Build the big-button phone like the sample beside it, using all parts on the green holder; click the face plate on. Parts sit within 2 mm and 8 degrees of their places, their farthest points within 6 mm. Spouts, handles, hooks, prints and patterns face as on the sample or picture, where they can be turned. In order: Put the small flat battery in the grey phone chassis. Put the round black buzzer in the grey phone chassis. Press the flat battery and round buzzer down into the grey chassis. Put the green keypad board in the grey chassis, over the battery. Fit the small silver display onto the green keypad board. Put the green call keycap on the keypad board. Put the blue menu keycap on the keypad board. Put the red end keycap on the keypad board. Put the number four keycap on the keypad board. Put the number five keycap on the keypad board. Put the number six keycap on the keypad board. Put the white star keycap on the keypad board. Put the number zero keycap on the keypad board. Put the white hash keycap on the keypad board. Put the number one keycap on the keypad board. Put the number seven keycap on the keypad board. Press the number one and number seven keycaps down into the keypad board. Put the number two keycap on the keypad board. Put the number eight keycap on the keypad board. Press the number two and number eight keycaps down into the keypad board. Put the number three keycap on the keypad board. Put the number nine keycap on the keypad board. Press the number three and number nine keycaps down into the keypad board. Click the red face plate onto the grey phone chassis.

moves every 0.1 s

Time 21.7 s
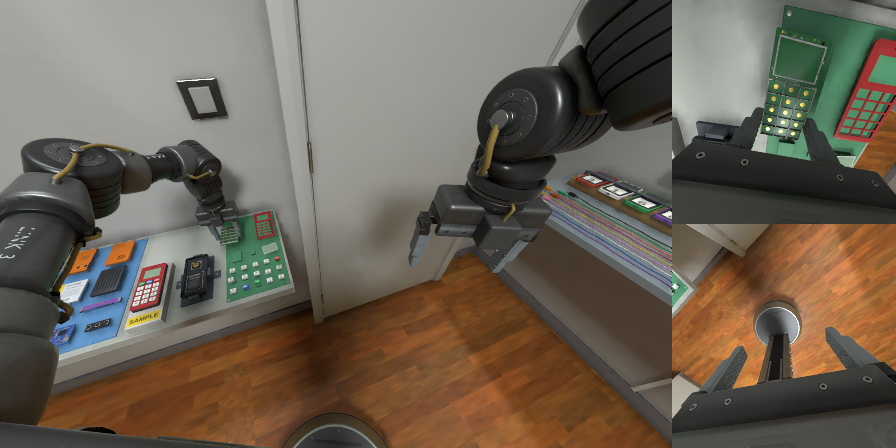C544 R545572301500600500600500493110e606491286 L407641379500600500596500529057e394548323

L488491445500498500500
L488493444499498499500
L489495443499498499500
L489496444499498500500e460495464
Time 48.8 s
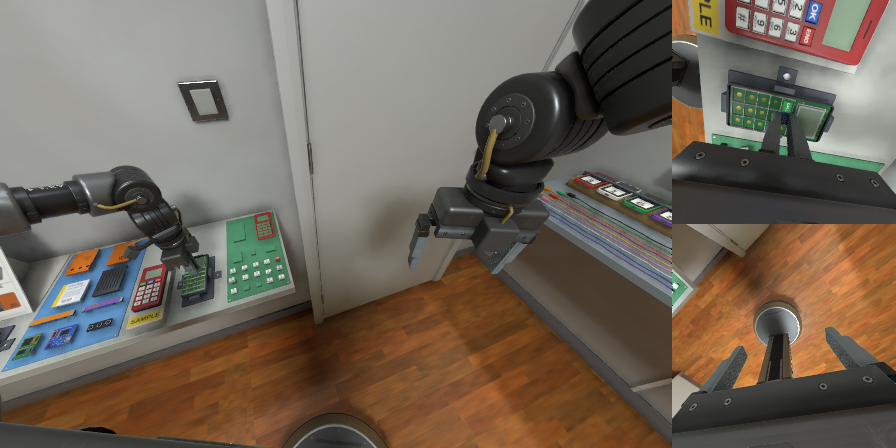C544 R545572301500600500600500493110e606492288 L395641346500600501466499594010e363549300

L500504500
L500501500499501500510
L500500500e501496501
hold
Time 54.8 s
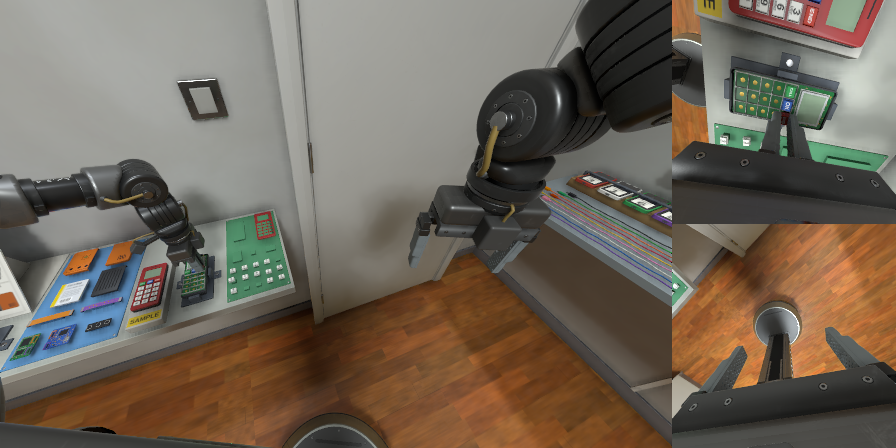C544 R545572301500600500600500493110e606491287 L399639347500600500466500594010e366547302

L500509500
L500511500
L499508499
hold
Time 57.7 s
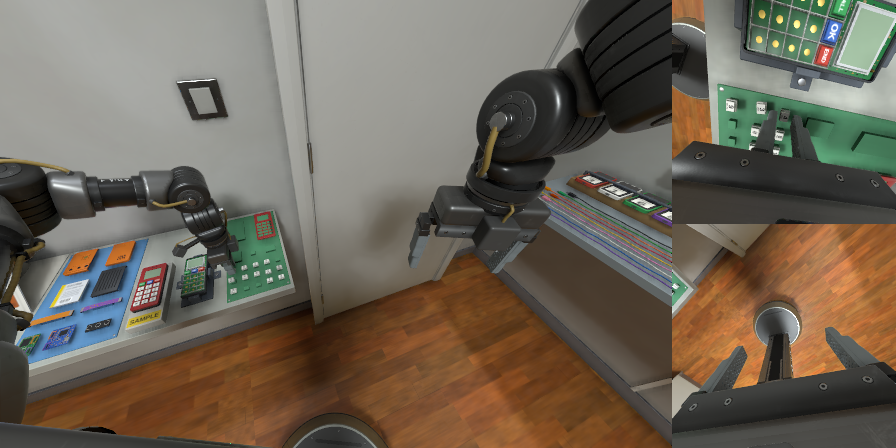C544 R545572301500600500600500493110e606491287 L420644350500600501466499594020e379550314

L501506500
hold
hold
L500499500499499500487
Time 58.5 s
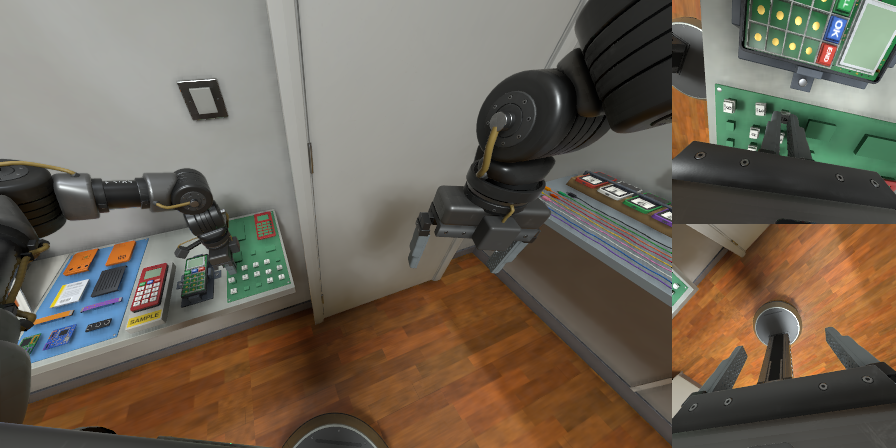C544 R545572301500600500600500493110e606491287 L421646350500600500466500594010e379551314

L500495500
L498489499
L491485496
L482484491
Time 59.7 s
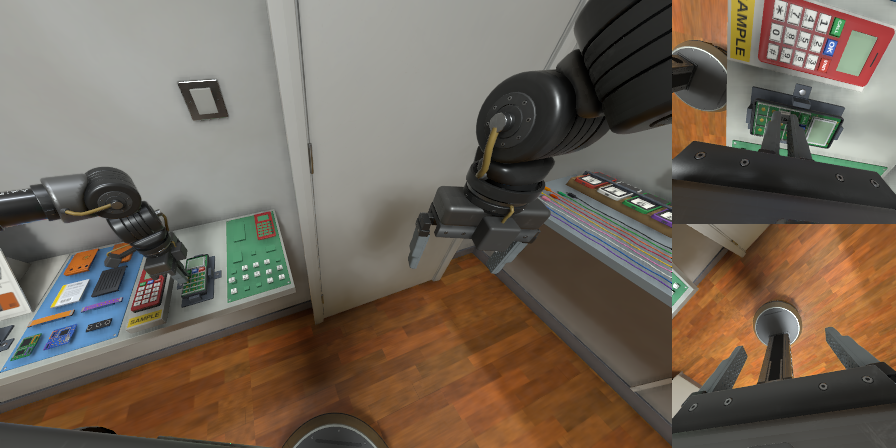C544 R545572301500600500600500493110e606492287 L393638337500600500466500594010e358547292

L500505500
hold
hold
hold
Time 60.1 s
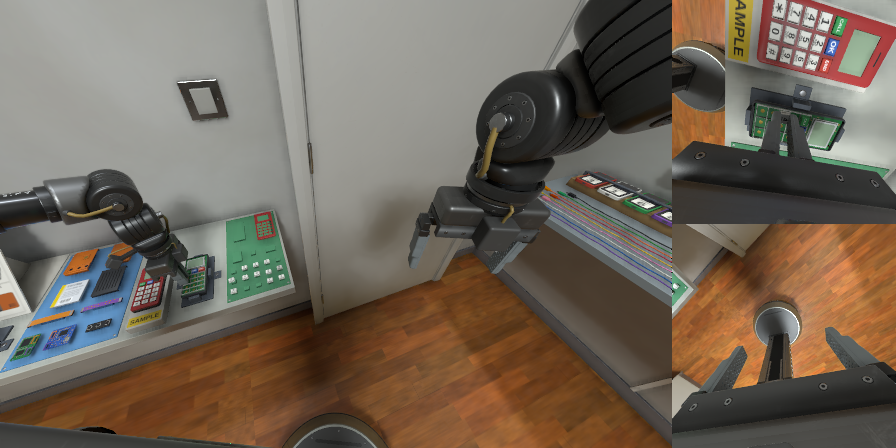C544 R545572301500600500600500493110e606492287 L393638337500600500466500594010e358547292

L501502500
L502506501
L502510501
L500511500
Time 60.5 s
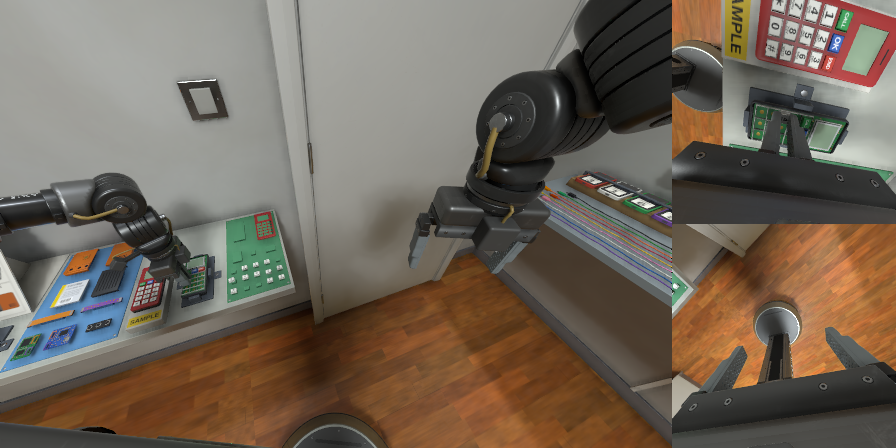C544 R545572301500600500600500493110e606492287 L393641337500600500466500594010e359548293

L500508499
hold
hold
hold
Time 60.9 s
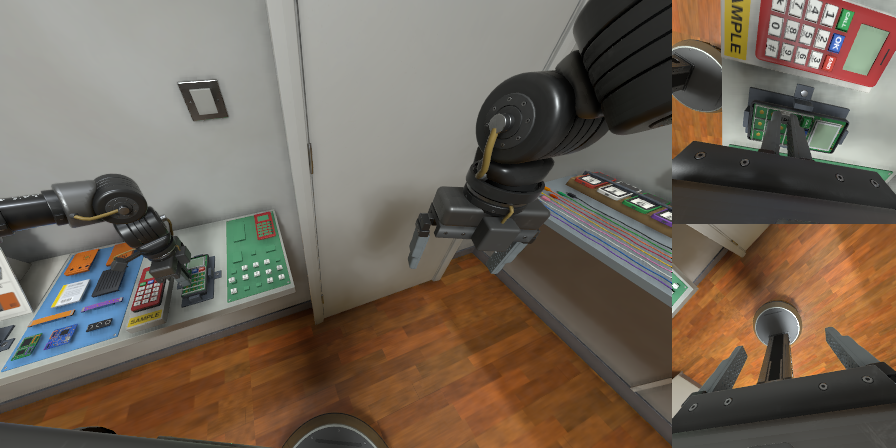C544 R545572301500600500600500493110e606492287 L393641337499600500466499594010e358549294

hold
L499504500
L499501500500500499510
L499500500500500499509
hold
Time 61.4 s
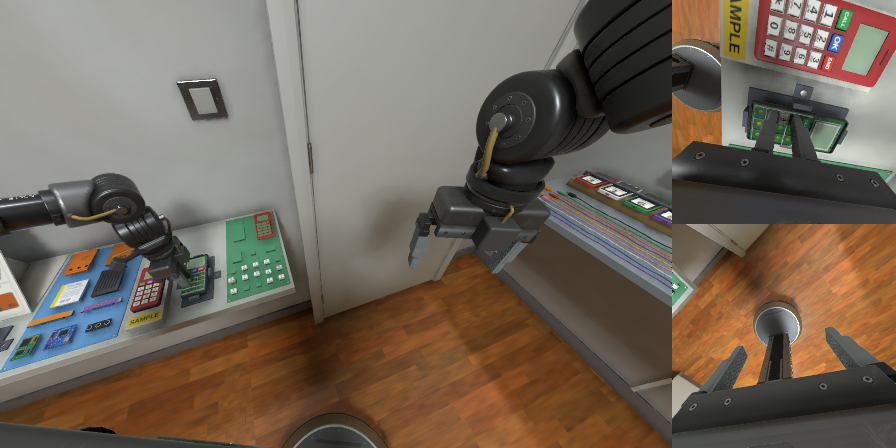C544 R545572301500600500600500493110e606492287 L393641337500600500466500594020e358549293

hold
hold
L500495499
L501491500
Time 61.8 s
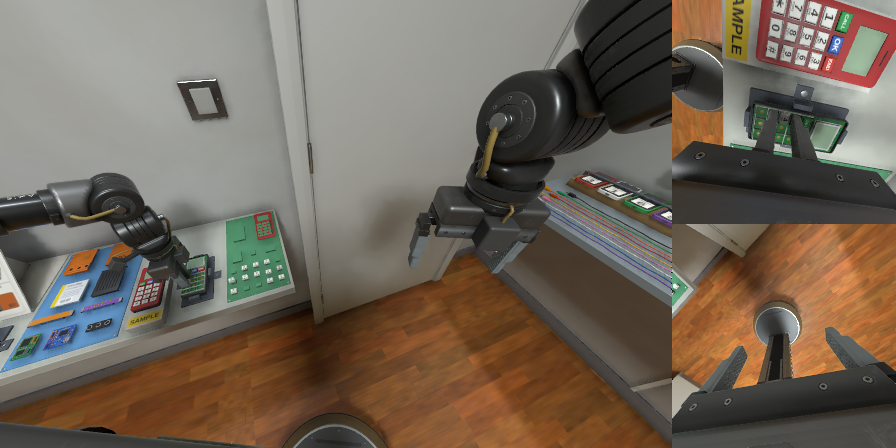C544 R545572301500600500600500493110e606492287 L393640337500600500466500594019e358548293

L506492502
L514496503
L526499505
L536500508e520496524
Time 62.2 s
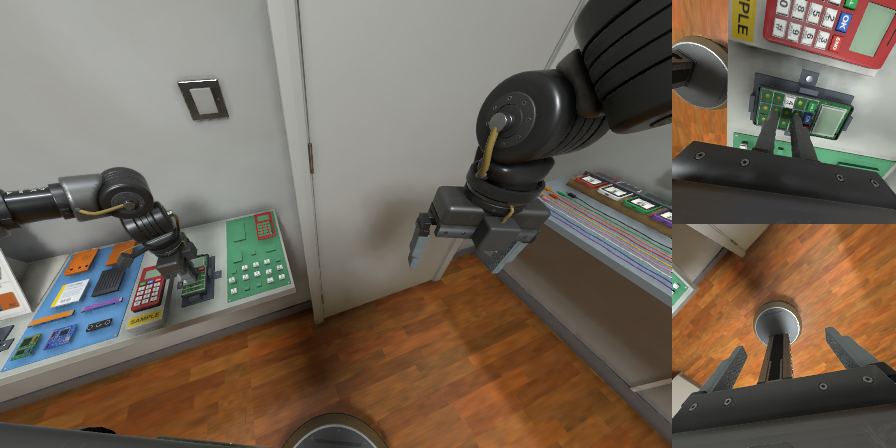C544 R545572301500600500600500493110e606492287 L401638338500600500466500594019e361547296

L545501510e528496531
L550502511e532498533
L552504511e535501533
L552504511500500500500e537502532
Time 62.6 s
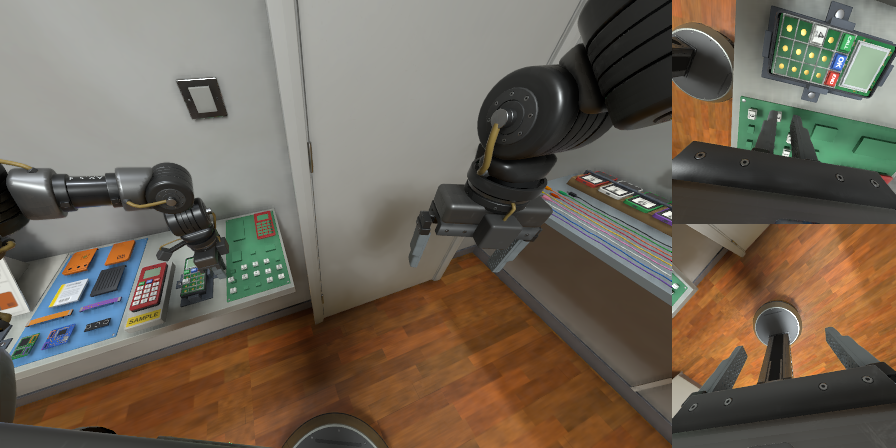C544 R545571301500600500600500493110e606491286 L421638343500600500466500594019e373546309

L552504511e540502531
L551505511
L547506510
L542506509
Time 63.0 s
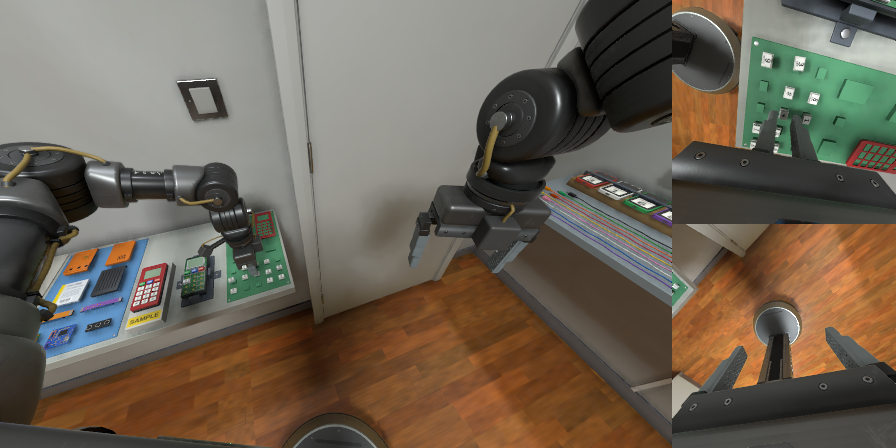C544 R545572301500600500600500493110e606491287 L441641347500600500466500594019e390548321

L531505507
L519505504
L508505501
L503505500
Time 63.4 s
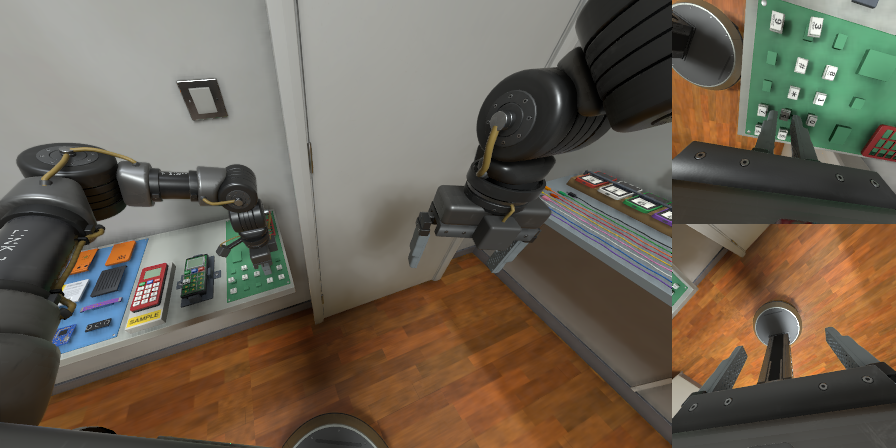C544 R545572301500600500600500493110e606491287 L448643349500600500466500594019e398550325

L500503500
hold
hold
hold
L500504500
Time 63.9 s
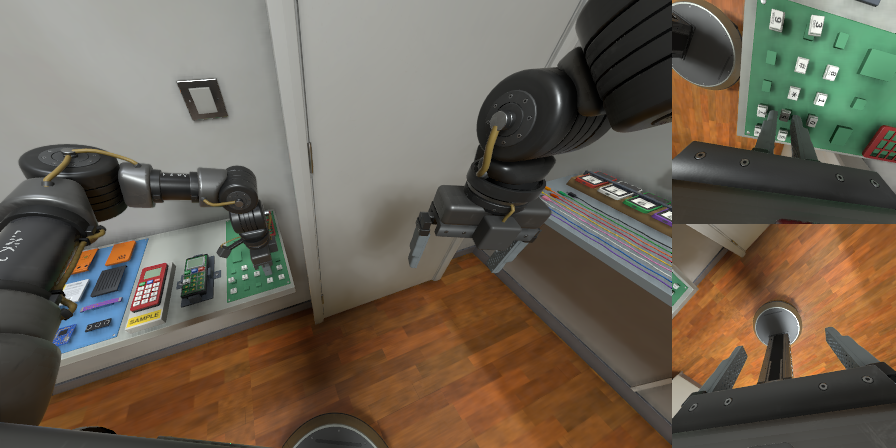C544 R545572301500600500600500493110e606491287 L448644349500600500466500594019e398550325

L499507501
hold
L500502500500500500487
L500500500
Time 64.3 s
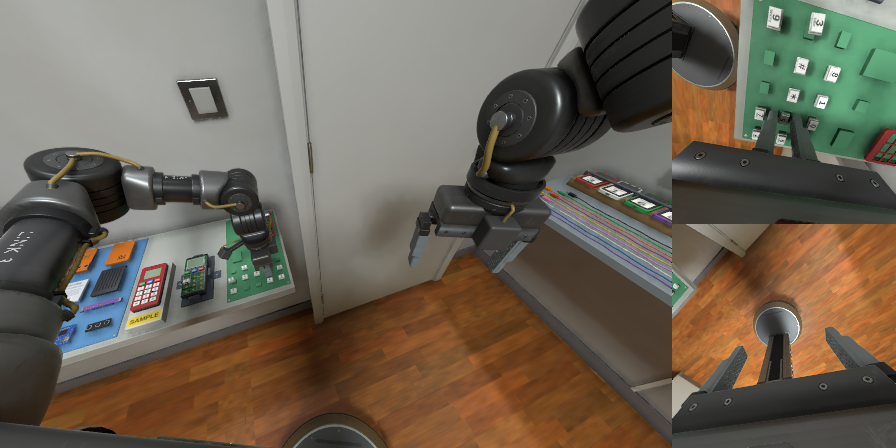C544 R545572301500600500600500493110e606491287 L448646349500600500466500594018e398552325

hold
hold
L500499500
L500494500
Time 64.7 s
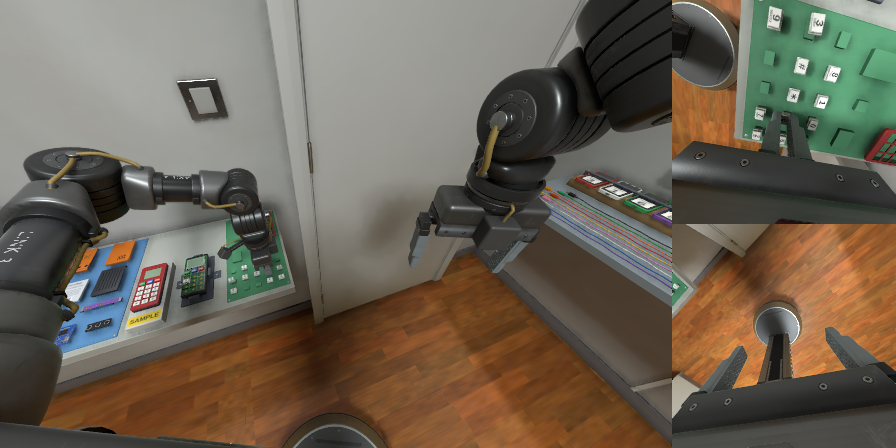C544 R545572301500600500600500493110e606491287 L448646349500600500466500594010e398552325

L500490500500501500500
L497490499500505500500
L494494498500510500500
L488496497500520500500e491491495
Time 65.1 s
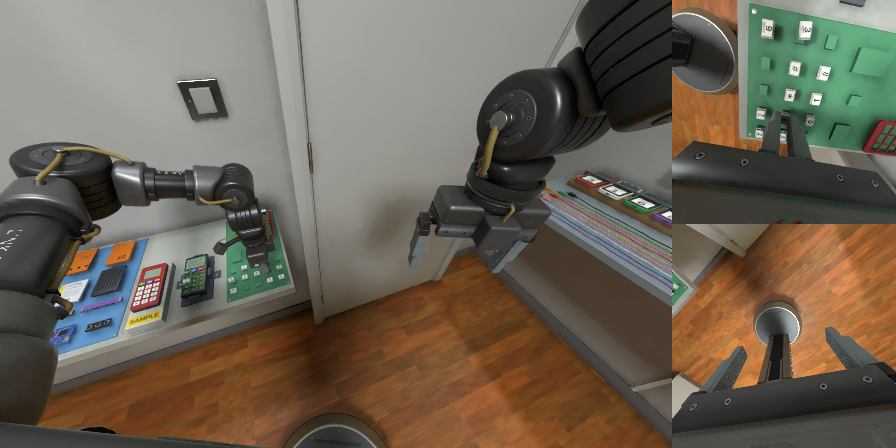C544 R545572301500600500600500493110e606491287 L446642349500600500476500597010e396549324

L483496496500531500500e487489493
L476495495500542500500e482489490
L472494494500550500500e479489488
L469495493500555500500e478488486
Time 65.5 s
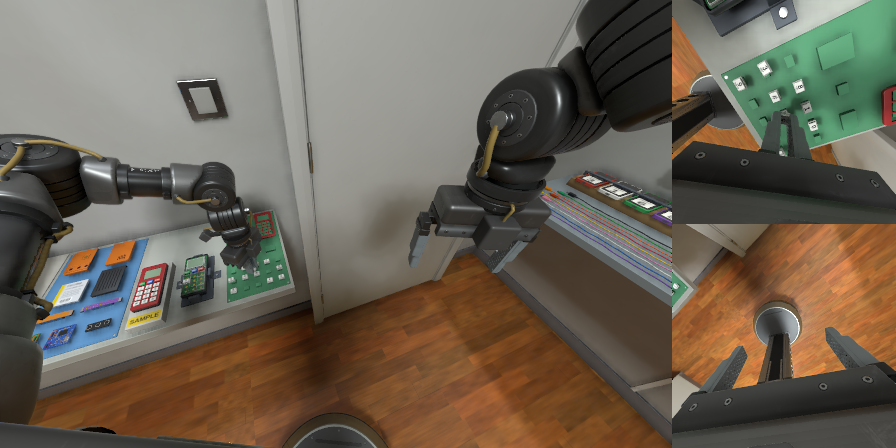C544 R545572301500600500600500493110e606492287 L436640347500600500537500593010e390545320

L468495493500558500500e476489484
L466495493500559501500e476491483
L467495493500560501500e475492482
L467495493500559500500e478491482
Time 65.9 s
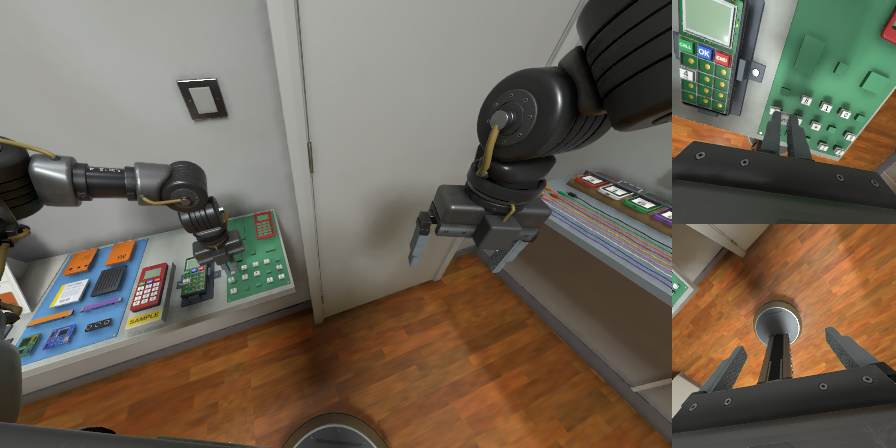C544 R545572301500600500600500493110e606491287 L423638344500600500594500535010e380541313

L467496493500560500500e478491481
L467496492500560500500e476499479
L468496493500559500500e475504478
L468497493500558500500e478502479
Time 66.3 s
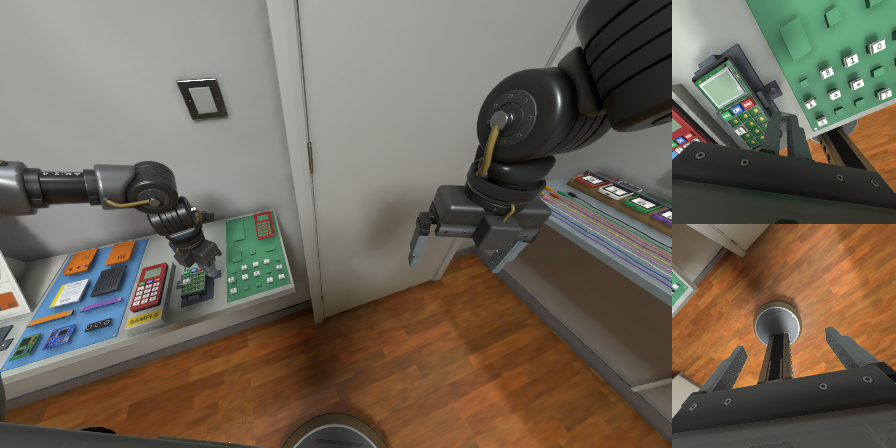C544 R545572301500600500600500493110e606491287 L409636341500600500589500454010e370540305

L469498494500556500500e482498481
L474499494500548501500e485502484
L480499495500539501500e488506487
L486500497500527500500
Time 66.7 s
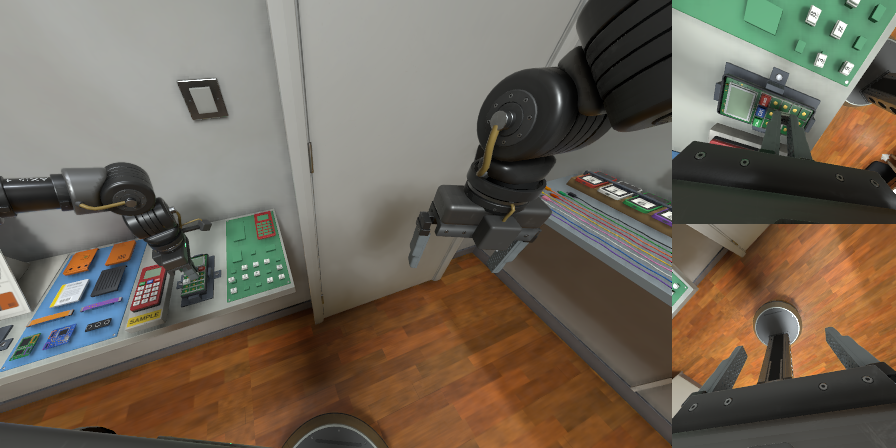C544 R545572301500600500600500493110e606491287 L399636339500600500544500410010e363540298

L491502498500517500500
L496504499500508500500
L499506500
L500505500
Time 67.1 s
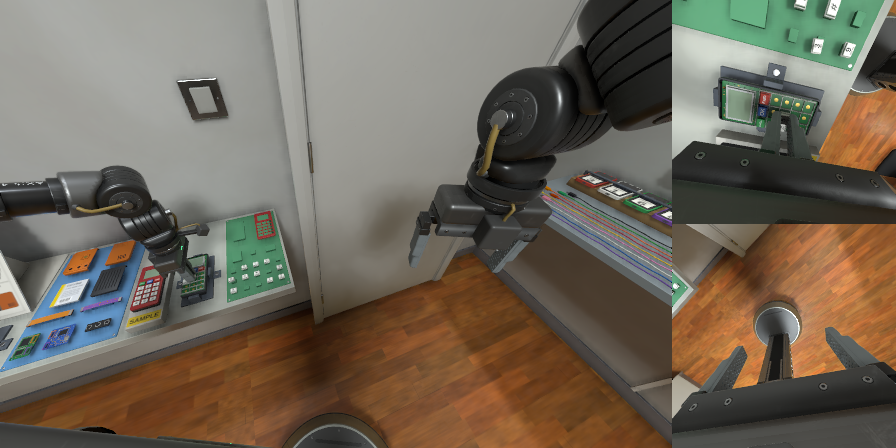C544 R545572301500600500600500493110e606491287 L397638338500600500534500406010e362541297

hold
hold
hold
L500502500
L500505500
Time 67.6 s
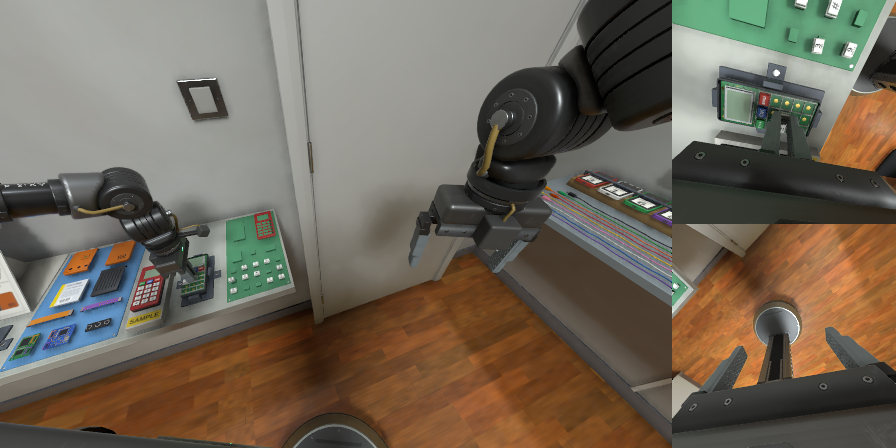C544 R545572301500600500600500493110e606491287 L397639338500600500535500406010e362542297

L501509500
L501511500
L500508500
hold
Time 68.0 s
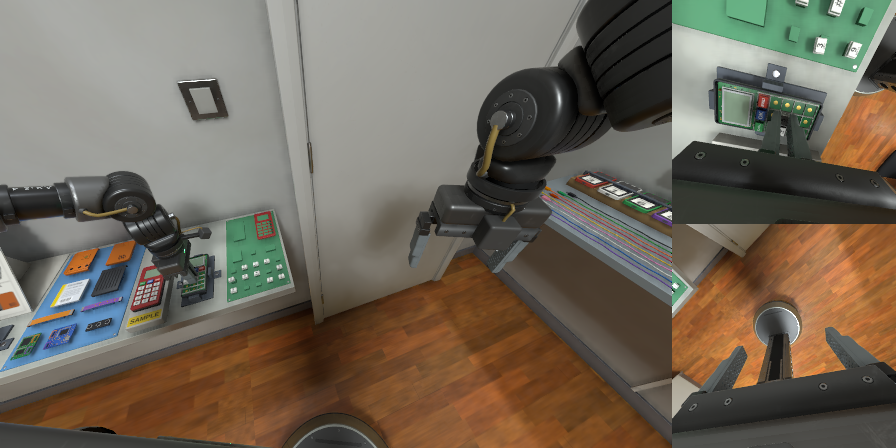C544 R545572301500600500600500493110e606491287 L397640339500600501535501406010e362543298

hold
hold
L500503500
L500501500500500500510
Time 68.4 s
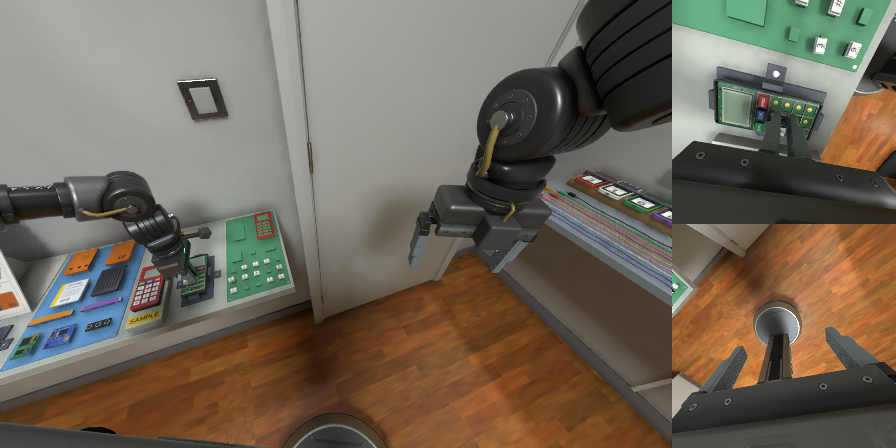C544 R545572301500600500600500493110e606491287 L397640339500600500535500406010e362543298

L500500500500501500509
hold
hold
L500499499
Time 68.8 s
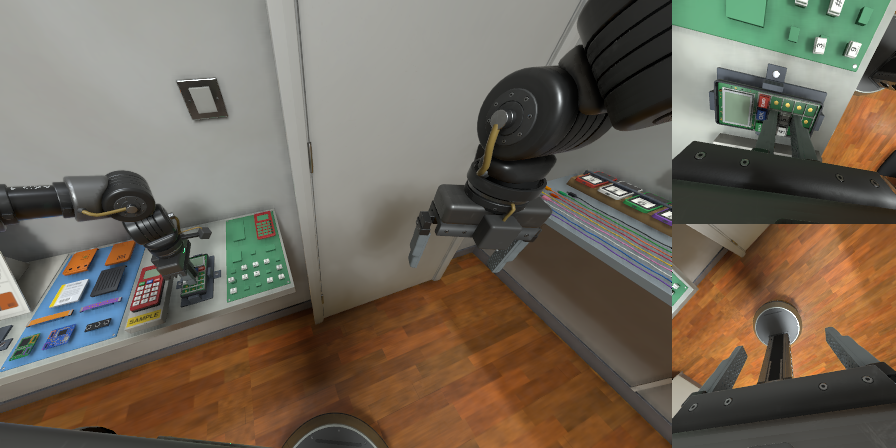C544 R545572301500600500600500493110e606491287 L397640338500600500534500406019e362543297

L500495499
L501491500
L507492502
L514496504
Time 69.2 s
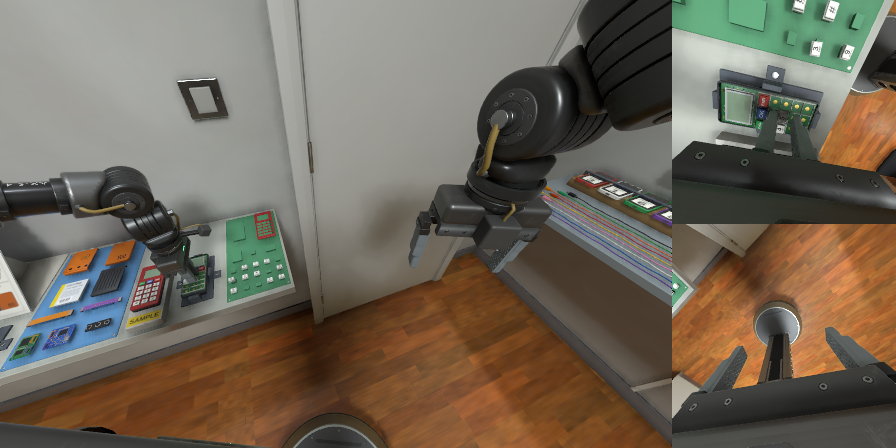C544 R545571301500600500600500493110e606491287 L399638339500600500534500406019e363542297

L527499507
L539500510
L549501512
L553502513e539496534
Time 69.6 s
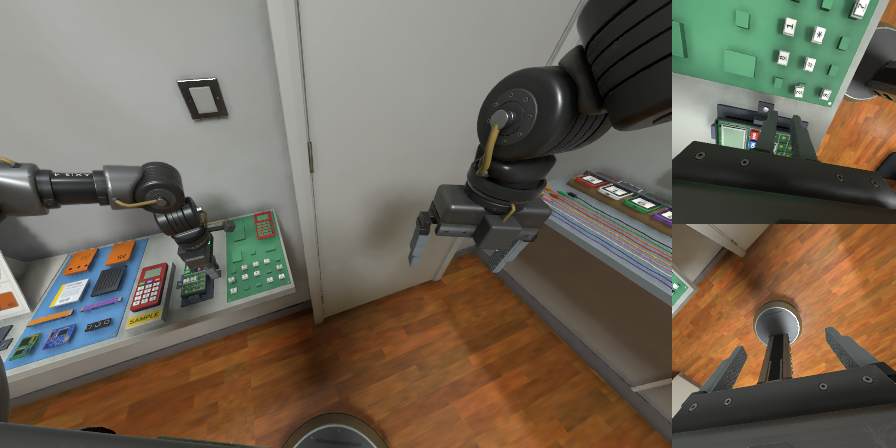C544 R545572301500600500600500493110e606491286 L415638343500600500534500406019e371541307

L555504513
L555504513
L554504513
L554505513
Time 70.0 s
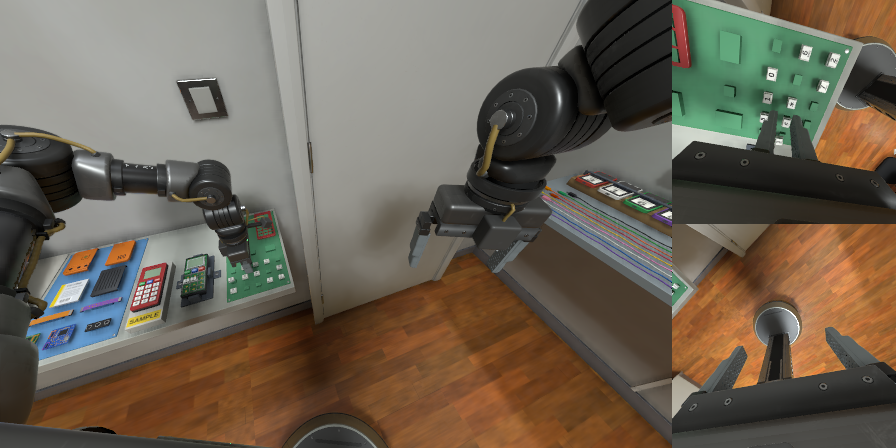C544 R545572301500600500600500493110e606491287 L438640348499600500534500406019e389542320

L550506513
L544506511
L533505508
L521504505
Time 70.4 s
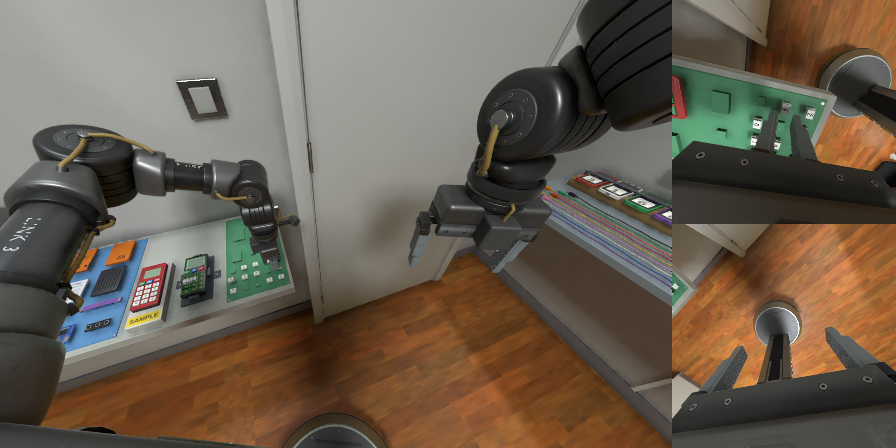C544 R545572301500600500600500493110e606491286 L454642352499600500534500406019e405544327

L509505502
L502505501
L500504500
hold
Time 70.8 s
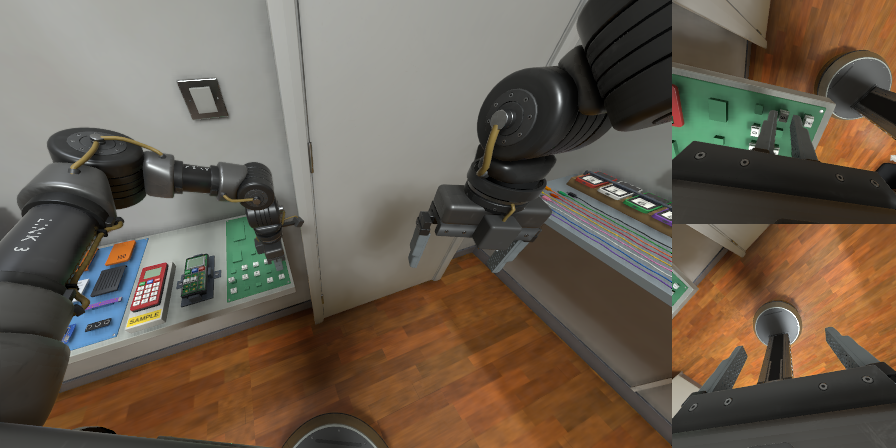C544 R545572301500600500600500493110e606491287 L456644353500600500534500406019e408546328

hold
hold
L499503500
L499506500
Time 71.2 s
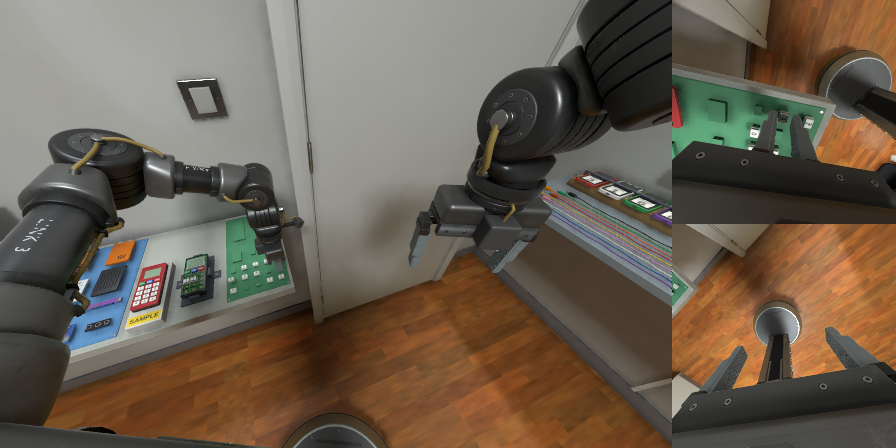C544 R545572301500600500600500493110e606491287 L456645353500600500534500406019e408546328

L499505500
L500502500
hold
L500500500500500500487
hold
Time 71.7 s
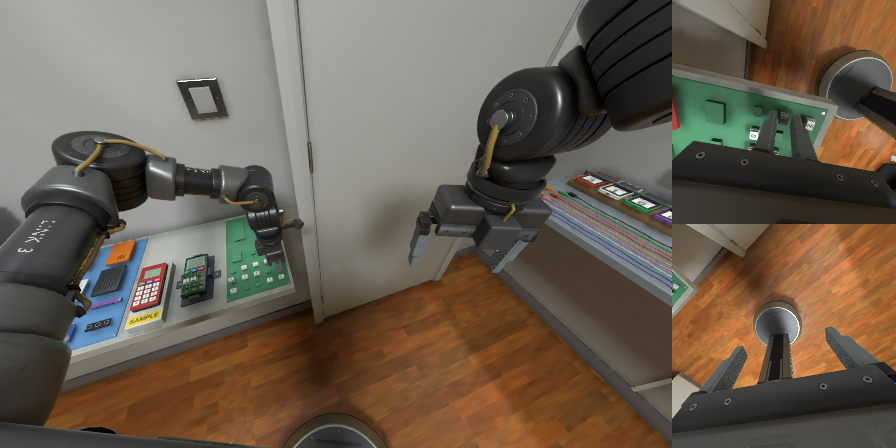C544 R545572301500600500600500493110e606491287 L456646353500600500534500406019e408547328

hold
hold
hold
hold
L500497499
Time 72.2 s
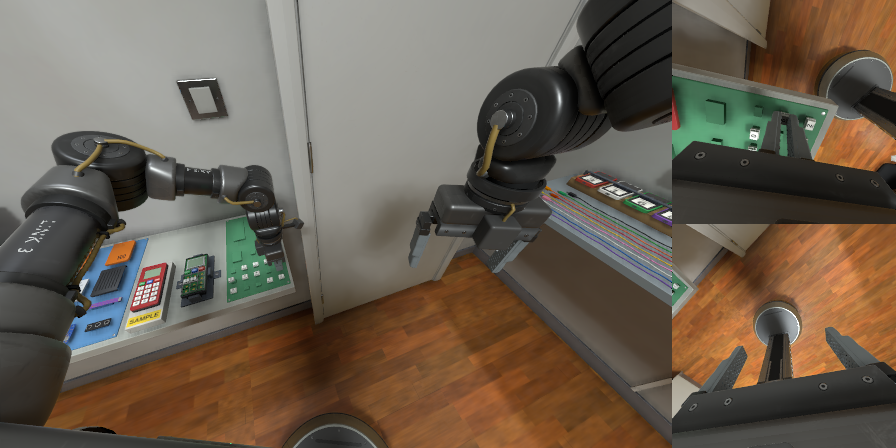C544 R545572301500600500600500493110e606491287 L456645353500600500534500406010e408547328

L500491499
L496488499
L489491497
L476493494
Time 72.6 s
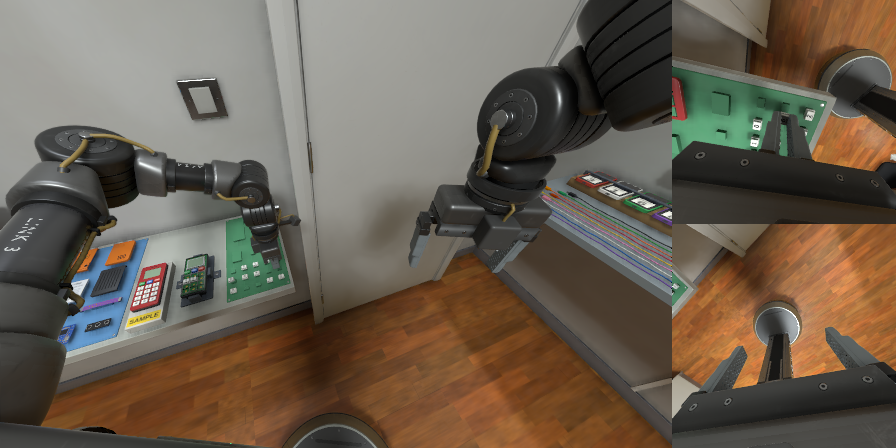C544 R545572301500600500600500493110e606491287 L452642352500600500534500406010e405545327

L460492491e464491485
L448491488e456489479
L442492486e451492474
L442493485e452495471
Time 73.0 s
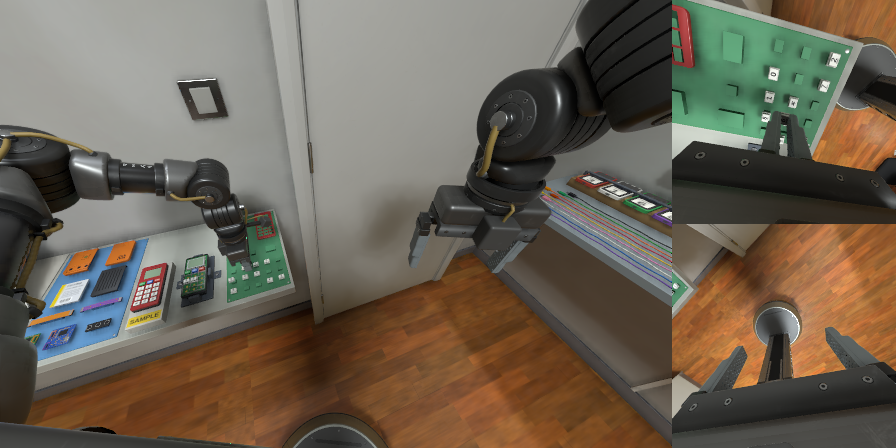C544 R545572301500600500600500493110e606491287 L432639347500600500534500406010e389541319

L442493485e454495468
L444494486
L445495487
L454497489499499500500
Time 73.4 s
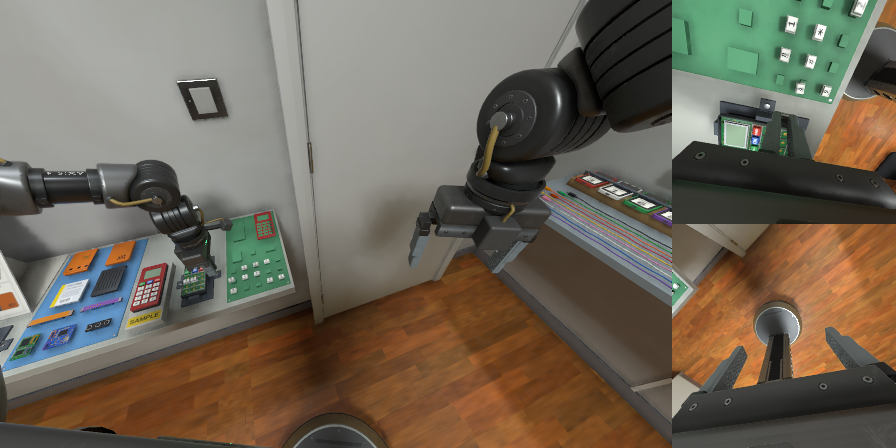C544 R545572301500600500600500493110e606491287 L409636342500600500534500406010e370540306

L467499492
L481503495
L493506499
L499506500
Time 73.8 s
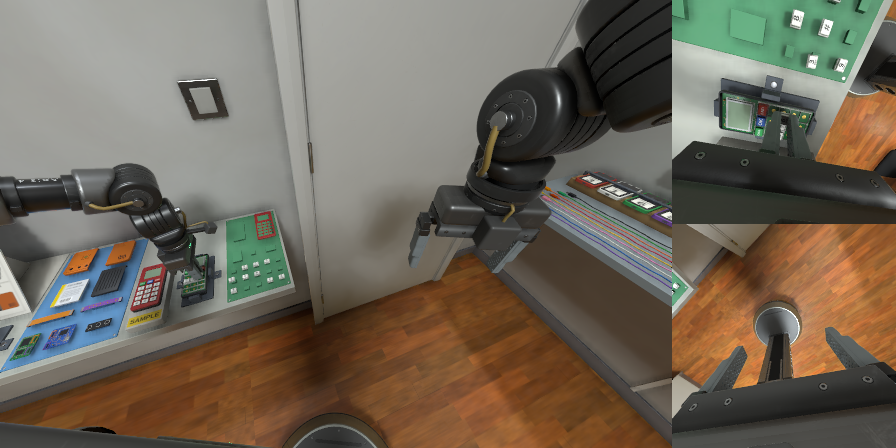C544 R545572301500600500600500493110e606491287 L402638340500600500535499406010e365542300

hold
hold
hold
L501502500
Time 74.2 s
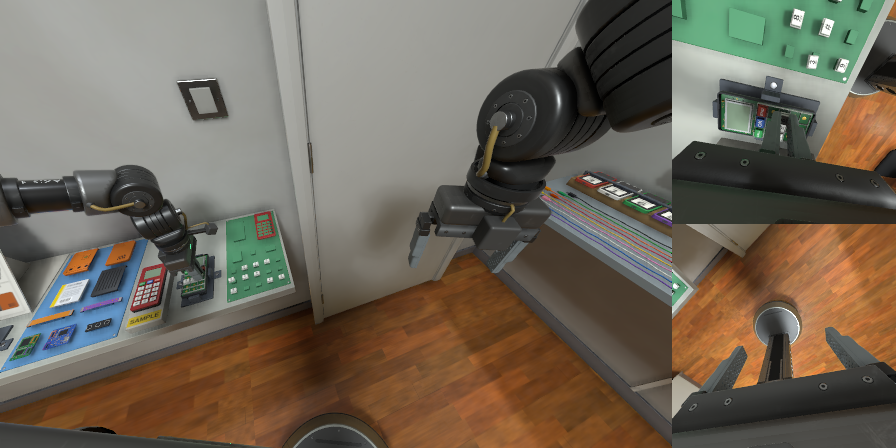C544 R545572301500600500600500493110e606491287 L402638340500600500535500406010e365542300

L502505501
L501509501
L500511500
L500508499
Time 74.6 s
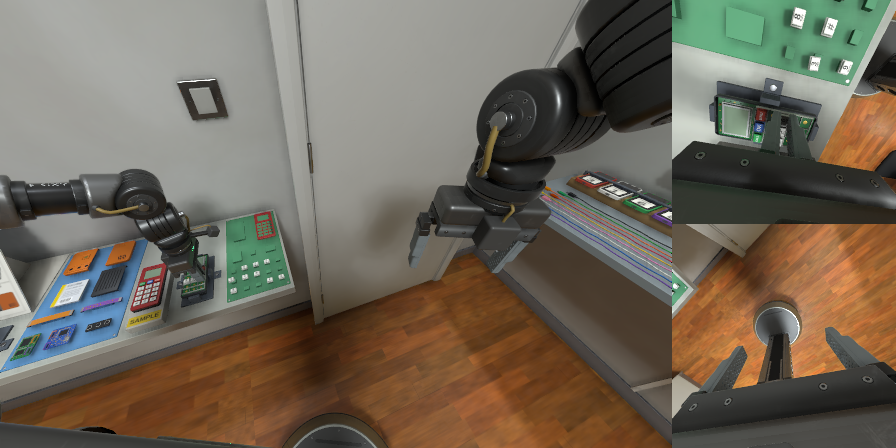C544 R545572301500600500600500493110e606491287 L402641340500600500535500406010e365544301

hold
L500507500500500500500
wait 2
L500504500
L500501500499500500510
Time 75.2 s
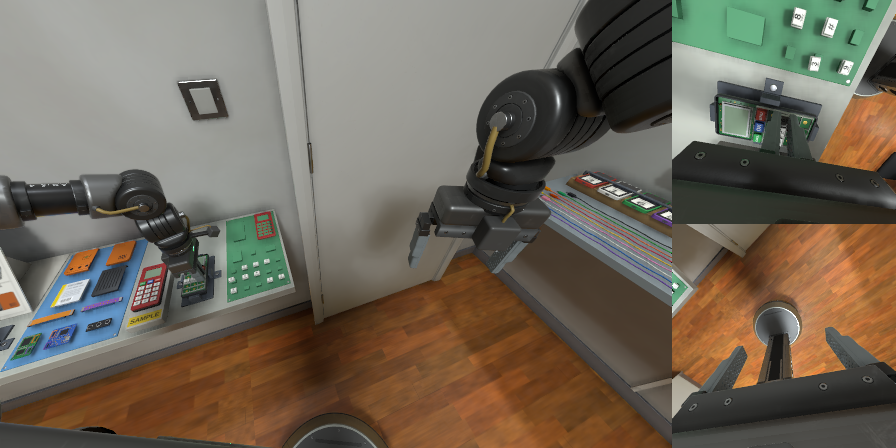C544 R545572301500600500600500493110e606492287 L402641341500600501535501406010e365544301

L500500500
hold
hold
L501499499
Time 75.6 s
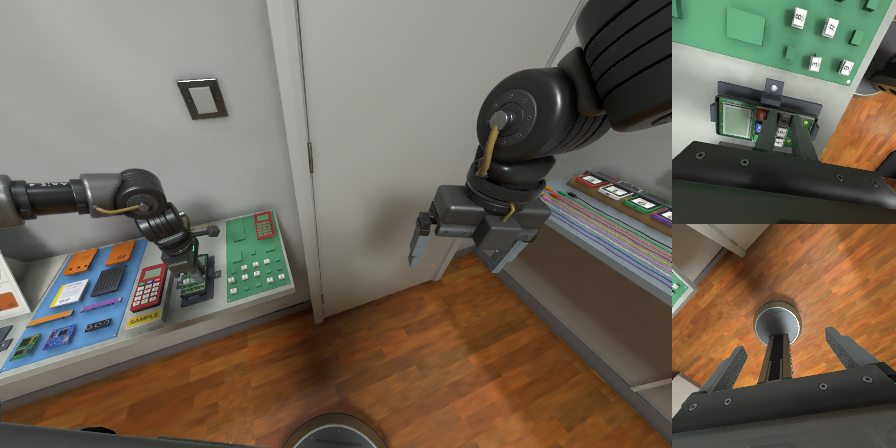C544 R545572301500600500600500493110e606491287 L402640340500600500535500406020e365543301

L500495499
L501491500
L508492501
L517496503e510494510
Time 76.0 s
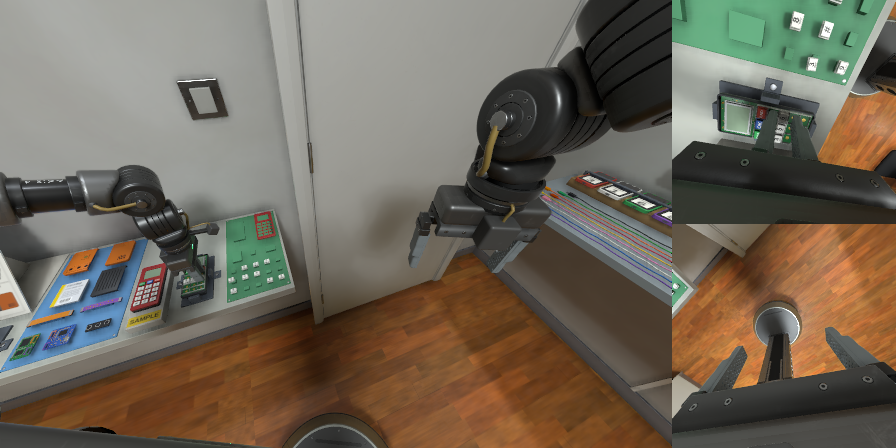C544 R545572301500600500600500493110e606491287 L403638340500600500535500406020e366542301

L531499506e519495519
L542502508e526497525
L548504509500501500500e533501529
L548506509e534503528
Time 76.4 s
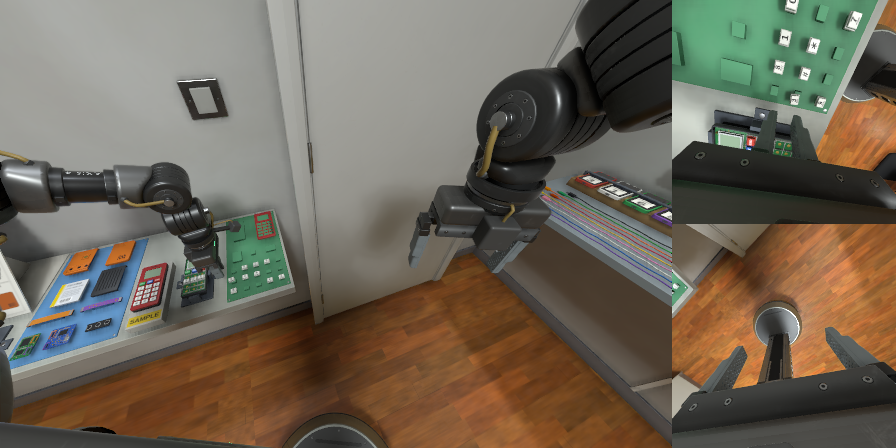C544 R545572301500600500600500493110e606491287 L418638343500600500534500406020e376541310

L548507509e536504527
L545507508e535506524
L536507506e529504518
L525507504
